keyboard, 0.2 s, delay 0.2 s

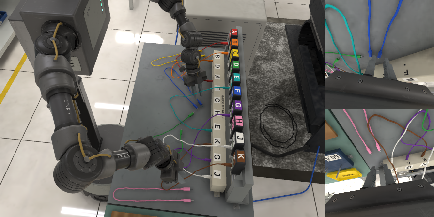R 80 1041 438, 49 87 -6, 11 0 99, 22. L 189 1131 917, 24 87 -43, 87 0 49, 22. Base. Camera 1178, 0 81 59, 100 -1 0

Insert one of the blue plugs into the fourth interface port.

L> d1 f4 s2
